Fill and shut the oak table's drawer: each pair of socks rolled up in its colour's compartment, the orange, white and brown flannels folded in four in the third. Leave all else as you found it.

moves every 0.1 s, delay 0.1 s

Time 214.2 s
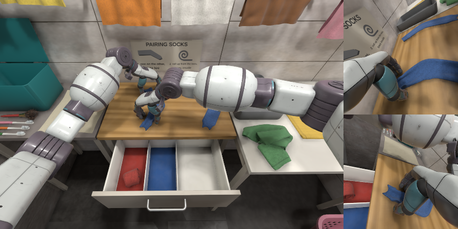C547 R473636370500600500411500545061t521517654i530599655m506599654e603569321 L471636418498600503413500451062t521483653i530401655m506401655e405605306 E500548

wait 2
R500501500
L500501500
R500502500
L500502500
hold
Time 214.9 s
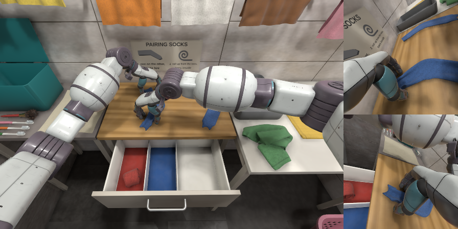C547 R473636370500600500411500545061t521517654i530599655m506599654e603569321 L471637418498600503413500451062t521483653i530401655m506401655e405605306 E500548

hold
Rt501499499
Ri500501499
hold
Li500500499
Rt500502500i500498500m500498500 Lt500496500i500502500m500502500
Rt500505500i500495500m500495500 Lt500493500i500505500m500505500
L500501500t500494500m500505500
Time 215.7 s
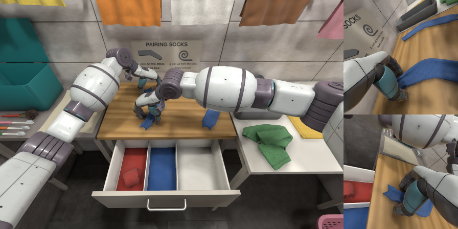C547 R473636370500600500411500545061t522517653i530598654m506599654e603569321 L471637418498600503413500451060t521482653i530401655m506402655e405605306 E500548

Rt500505500i500496500m500495500 Lt500496500i500505500m500505500
R500501500i500496500m500496500 Lt500496500i500506500m500505500
Rt499503500m500496500 Lm500505500
Rt500503500i500496500m500496500 Lt500496500i500506500m500505500
